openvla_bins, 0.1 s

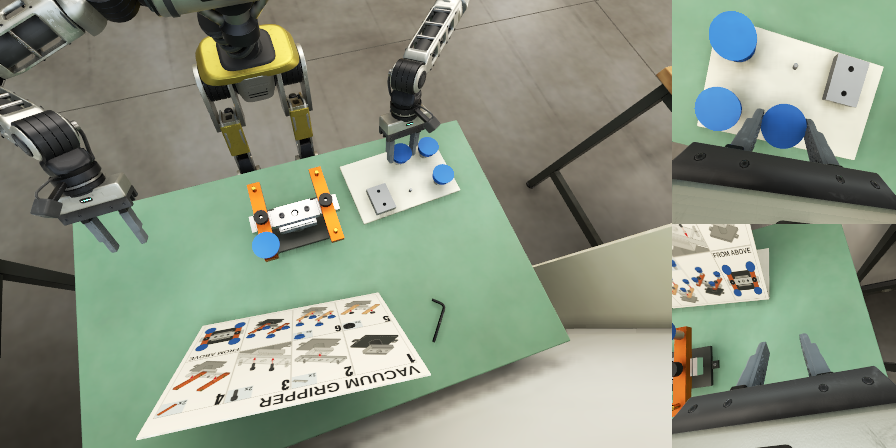R -398 31 583, 16 78 60, -94 31 -14, 43. L 173 -187 811, 10 60 79, -92 36 -15, 55. Base. Camera 762, 4 -33 -94

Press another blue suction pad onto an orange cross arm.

128 128 128 128 128 128 101 126 124 113 128 130 134 103 128 128 128
